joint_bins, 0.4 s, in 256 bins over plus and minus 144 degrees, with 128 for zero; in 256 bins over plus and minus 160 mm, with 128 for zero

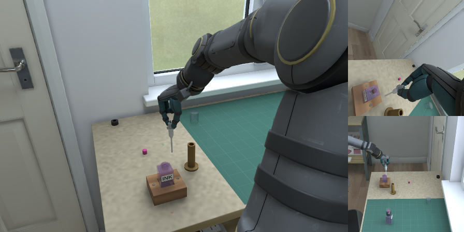R joints -87 -21 -113 104 10 41 -51, 467 -184 202, 1 0 -100, 97 23 1, 1, tips 13 29 104, 13 49 105, 6 38 53. Torso joints 460. Base. Camera -7 120 518, 74 -49 -47, -56 -83 -3

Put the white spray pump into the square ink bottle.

131 130 131 131 130 126 127 0 128 128 128 128 128 128 128 128 128 128 128 128 128
